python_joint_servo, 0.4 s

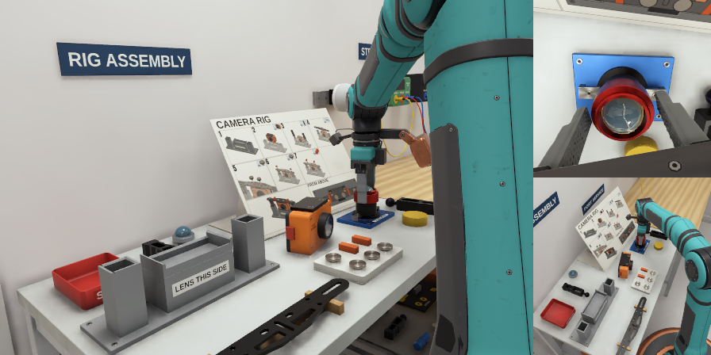R joints 42 9 102 0 69 115, 559 -449 64, 0 -1 -100, 39 -92 1, 70. Camera -36 334 323, 76 -61 -21, -63 -77 -5
arm.servo_j([0.734, 0.155, 1.773, -0.002, 1.203, 2.004])
arm.gripper.move(0.070)

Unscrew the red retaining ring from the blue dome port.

arm.servo_j([0.734, 0.158, 1.771, 0.001, 1.208, 2.908])
arm.gripper.move(0.030)
